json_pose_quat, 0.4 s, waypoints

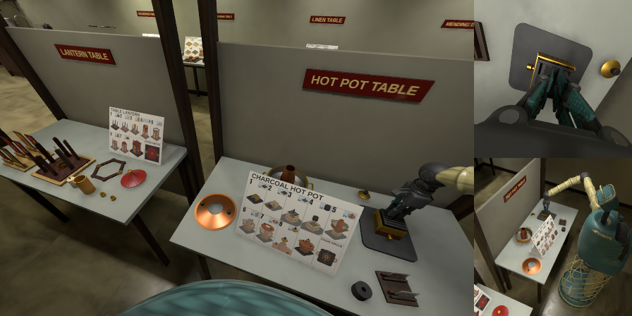R 721 -490 134, 0 1 -100, 100 -3 0, 11. Base. Camera 130 23 813, 71 22 -67, 29 -96 0
{"arm": {"position": [0.721, -0.490, 0.134], "rotation": [0.002, -0.719, -0.695, -0.002], "gripper": 0.011}, "base": [0.000, 0.000, 0.000]}

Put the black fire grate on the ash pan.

{"arm": {"position": [0.721, -0.490, 0.127], "rotation": [0.000, -0.719, -0.695, -0.006], "gripper": 0.000}}
